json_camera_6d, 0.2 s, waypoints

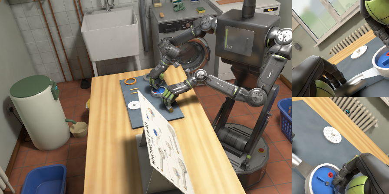R 69 -60 1537, 9 81 58, -95 25 -20, 0, tips 15 44 123, 23 53 124, 6 52 124, -10 43 56, -22 42 51. L 117 25 1432, -38 82 42, 88 18 45, 19, tips 16 -29 124, 22 -63 126, 4 -63 125, -12 -62 122, -27 -58 110. Base. Camera 1766, -10 -81 -58
{"right": {"position": [0.069, -0.060, 1.537], "rotation": [0.302, 0.537, -0.787, -0.949, 0.246, -0.196], "gripper": 0.000, "thumb": [0.015, 0.044, 0.123], "index": [0.023, 0.053, 0.124], "middle": [0.006, 0.052, 0.124], "ring": [-0.010, 0.043, 0.056], "little": [-0.022, 0.042, 0.051]}, "left": {"position": [0.117, 0.025, 1.432], "rotation": [-0.291, -0.544, 0.787, 0.876, 0.179, 0.447], "gripper": 0.019, "thumb": [0.016, -0.029, 0.124], "index": [0.022, -0.063, 0.126], "middle": [0.004, -0.063, 0.125], "ring": [-0.012, -0.062, 0.122], "little": [-0.027, -0.058, 0.110]}, "base": [0.000, 0.000, 0.000]}

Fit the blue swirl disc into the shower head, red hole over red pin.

{"right": {"position": [0.070, -0.055, 1.540], "rotation": [0.292, 0.539, -0.790, -0.952, 0.246, -0.184], "gripper": 0.000, "thumb": [0.016, 0.051, 0.120], "index": [0.022, 0.050, 0.123], "middle": [0.006, 0.050, 0.123], "ring": [-0.010, 0.043, 0.056], "little": [-0.022, 0.042, 0.050]}, "left": {"position": [0.117, 0.027, 1.433], "rotation": [-0.291, -0.539, 0.790, 0.879, 0.176, 0.444], "gripper": 0.004, "thumb": [0.018, -0.055, 0.114], "index": [0.021, -0.046, 0.119], "middle": [0.005, -0.053, 0.121], "ring": [-0.012, -0.059, 0.121], "little": [-0.027, -0.059, 0.110]}, "base": [0.000, 0.000, 0.000]}
